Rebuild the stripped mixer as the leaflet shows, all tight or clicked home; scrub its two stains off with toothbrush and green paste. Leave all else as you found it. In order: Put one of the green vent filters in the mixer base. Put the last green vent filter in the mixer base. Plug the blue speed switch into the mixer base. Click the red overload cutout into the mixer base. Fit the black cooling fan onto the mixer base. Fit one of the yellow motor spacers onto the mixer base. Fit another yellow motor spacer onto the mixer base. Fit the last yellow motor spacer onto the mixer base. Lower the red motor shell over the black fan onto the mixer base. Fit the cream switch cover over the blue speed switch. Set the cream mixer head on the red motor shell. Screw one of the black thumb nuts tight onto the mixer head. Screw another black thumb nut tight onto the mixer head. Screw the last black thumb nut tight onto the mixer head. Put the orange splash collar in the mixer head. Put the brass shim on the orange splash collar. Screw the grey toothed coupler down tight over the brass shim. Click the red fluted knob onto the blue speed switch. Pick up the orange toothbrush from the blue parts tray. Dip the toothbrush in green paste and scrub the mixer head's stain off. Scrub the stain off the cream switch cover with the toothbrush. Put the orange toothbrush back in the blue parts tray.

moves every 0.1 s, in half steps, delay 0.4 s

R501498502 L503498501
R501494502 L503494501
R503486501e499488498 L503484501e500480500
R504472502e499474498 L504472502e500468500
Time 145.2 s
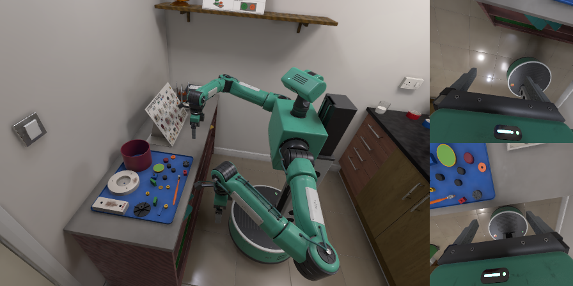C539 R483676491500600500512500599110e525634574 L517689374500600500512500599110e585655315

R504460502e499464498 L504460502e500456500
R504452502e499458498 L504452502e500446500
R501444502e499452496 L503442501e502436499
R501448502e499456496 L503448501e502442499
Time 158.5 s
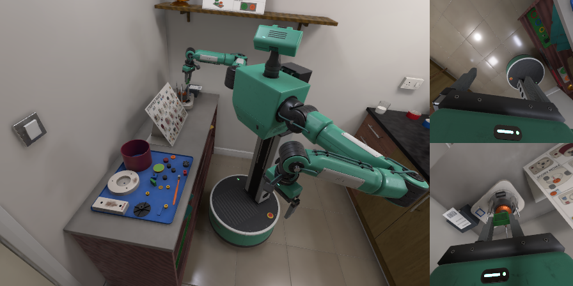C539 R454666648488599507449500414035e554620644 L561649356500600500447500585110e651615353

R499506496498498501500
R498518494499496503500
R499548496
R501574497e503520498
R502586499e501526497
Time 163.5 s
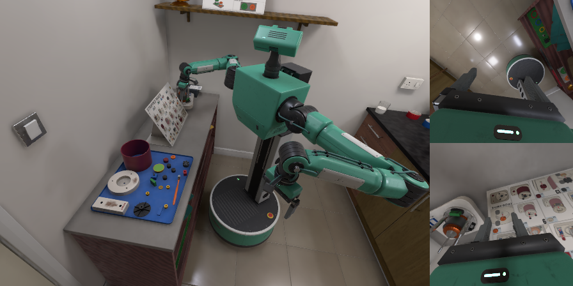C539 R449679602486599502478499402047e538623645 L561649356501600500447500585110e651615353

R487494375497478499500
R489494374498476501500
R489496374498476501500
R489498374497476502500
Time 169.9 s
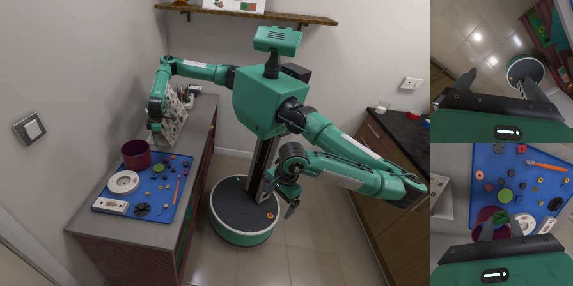C539 R430677469491599488524491403035e437608564 L560649355500600500447500585110e651617353

R501450621503556491500e554494596
R502454623505556489500e558500591
R500456624506556491500e562508586
R500458624506556491500e566512581
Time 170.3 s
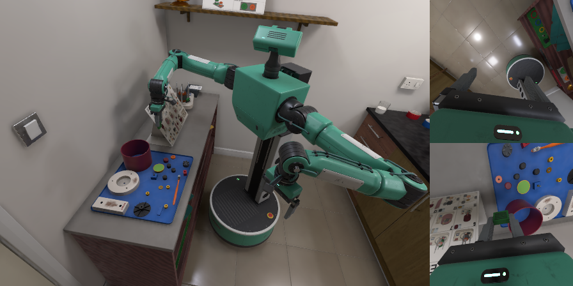C539 R430665494495599491484491402035e445605588 L560649356500600500447500585110e651616353

R500460626506556491500
R500462626507556493500
R500464626507558493500
R501468628507558493500
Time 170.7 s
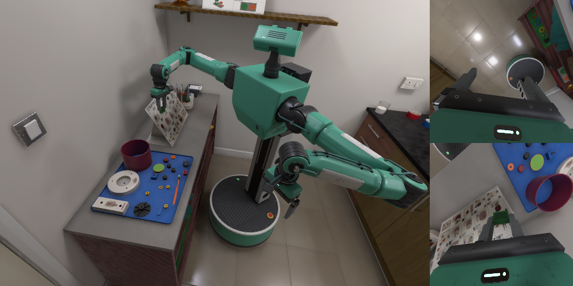C539 R430655520499600495445495416035e459605609 L560649356500600500447500585110e651616353

R501472628508558494500
R501476628509558496500
R501478628509558496500
R501484621509554496500e551528525
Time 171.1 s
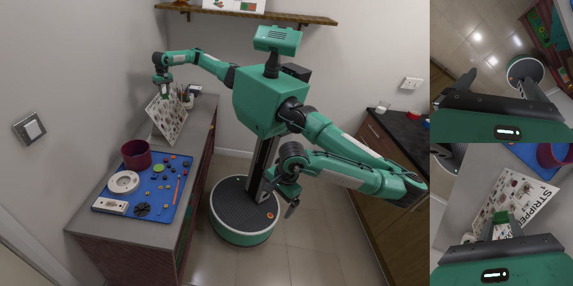C539 R430647547503600498416502446035e474610625 L560649356500600500447500585110e651616353

R501490611509552496500e544516521
R501494611509552496500e546496521
R501500621512554496500e553482524
R501506628512556496500e556472525
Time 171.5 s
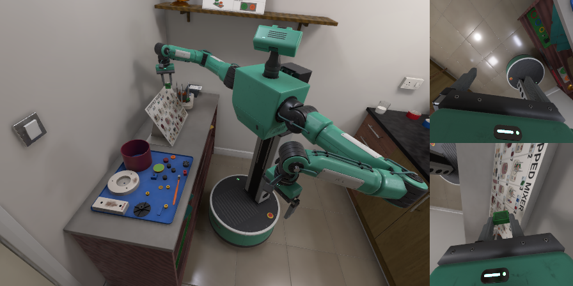C539 R430642575507600502401507486035e489616634 L560649356500600500447500585110e651616353

R501516628512558499500e555460520 Le502496499
R501528625512556499500e552446515 Le502496499
R501540621514554500500e546434510
R501554611514550500500e529444504
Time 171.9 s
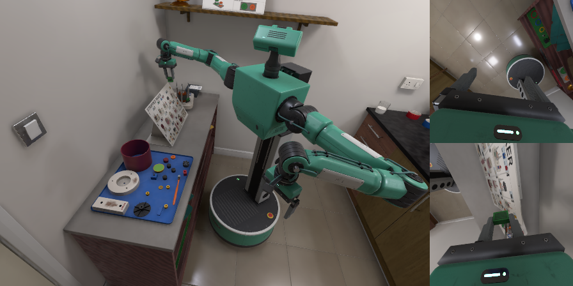C539 R430642600511599505404510527035e500617639 L560649356501600500447500585110e651616353

R502572601513546501500e517466500
R500590588510538500500e504490499
R501604572508530502500e494502499
R502614552506522501500e489508498
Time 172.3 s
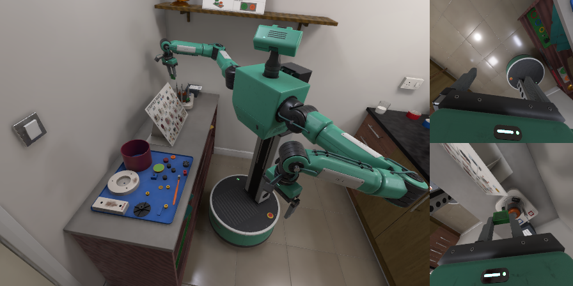C539 R430649626516598508424507564035e511606643 L561649356500600500447500585110e651616353

R501616533504516502500e478512496
R501604519e475514495
R503584508501504502500
R503554501
